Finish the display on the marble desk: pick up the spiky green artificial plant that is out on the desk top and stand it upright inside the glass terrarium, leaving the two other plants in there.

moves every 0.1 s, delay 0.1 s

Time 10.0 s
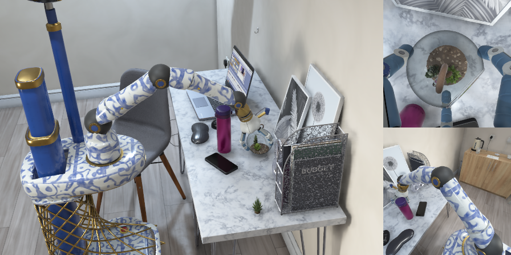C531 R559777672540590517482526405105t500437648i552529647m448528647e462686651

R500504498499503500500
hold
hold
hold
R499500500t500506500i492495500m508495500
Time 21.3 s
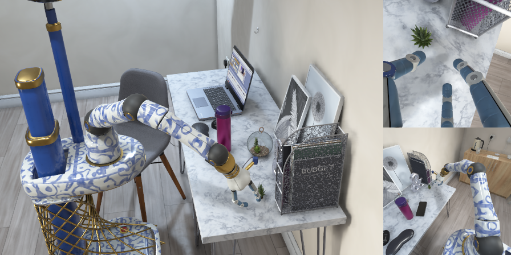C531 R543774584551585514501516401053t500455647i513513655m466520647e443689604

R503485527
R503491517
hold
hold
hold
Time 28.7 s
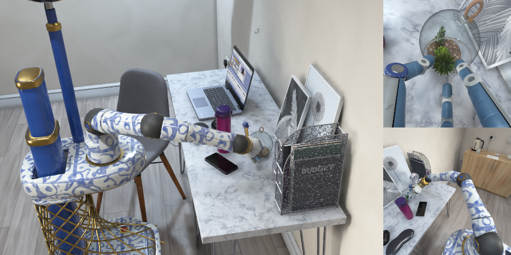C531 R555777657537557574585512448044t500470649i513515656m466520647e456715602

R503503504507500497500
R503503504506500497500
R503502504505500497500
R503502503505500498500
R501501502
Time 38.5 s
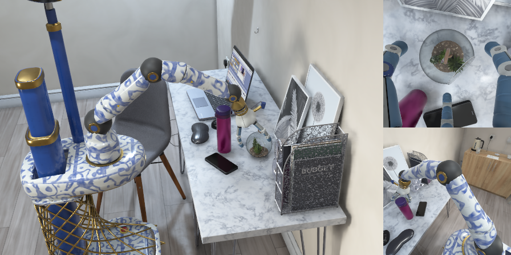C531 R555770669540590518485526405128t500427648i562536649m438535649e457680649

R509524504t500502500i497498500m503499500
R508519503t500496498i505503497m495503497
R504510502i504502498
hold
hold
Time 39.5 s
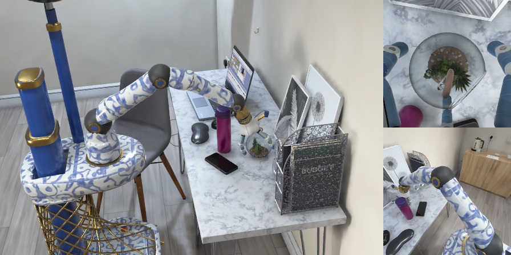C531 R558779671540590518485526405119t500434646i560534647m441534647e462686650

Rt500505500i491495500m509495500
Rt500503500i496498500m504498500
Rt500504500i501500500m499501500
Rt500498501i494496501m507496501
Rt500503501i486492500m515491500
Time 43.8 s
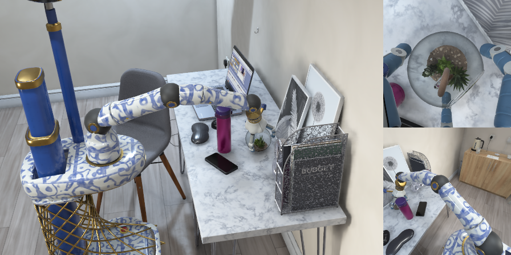C531 R560778681518590540552526419119t500431647i558531647m441532647e471703643

Rt500492500m491506500
Rt500496499m497503499
Rm501500500
Ri500501500
hold
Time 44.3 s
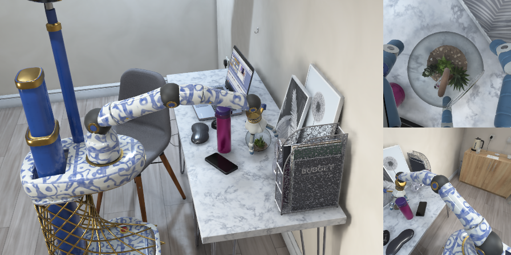C531 R560778681518590540552526419138t500423646i566538647m434538647e471703643

hold
hold
R498492497t500496500i504502500m496503500
R495483493t500495500i505503500m495503500
R494475490
R495470489
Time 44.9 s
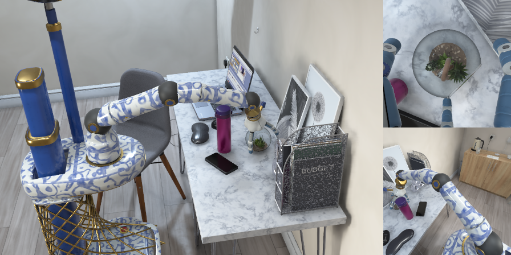C531 R558772678518590540552525419142t500418646i571541647m429541646e468699642

R495466489
R495463489
R495460488
R494460486501501500500
R491469479502505498500
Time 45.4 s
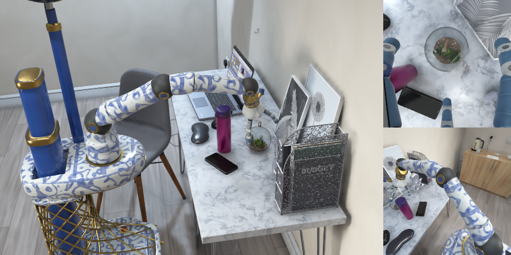C531 R555752671518590540552526419142t500418646i571541647m429541647e463690640

R488478471503509497500
R486483465504511496500
R486487467504511495500
R491493480502507497500
R497498493
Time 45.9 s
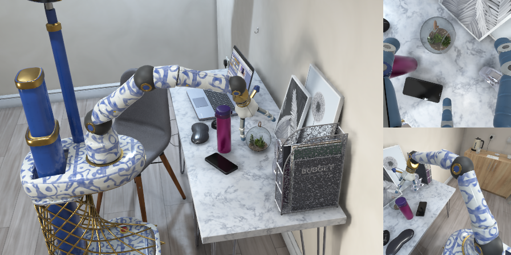C531 R550743656532586541539527412142t500418646i571541647m429541647e450677631

hold
R500500500
hold
hold
hold
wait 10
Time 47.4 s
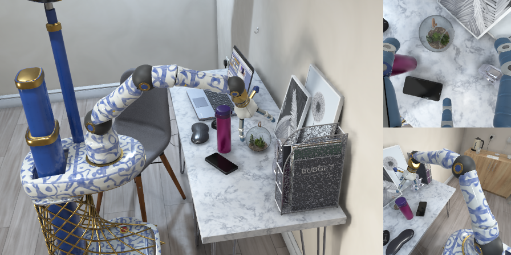C531 R550743656531586541539527412142t500418646i571541647m429541647e450678631

hold
hold
hold
hold
hold
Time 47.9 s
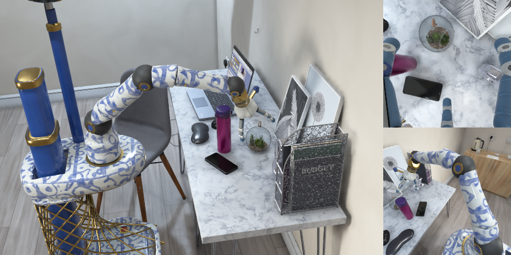C531 R550743656531586541539527412142t500418646i571541647m429541647e450678631

done
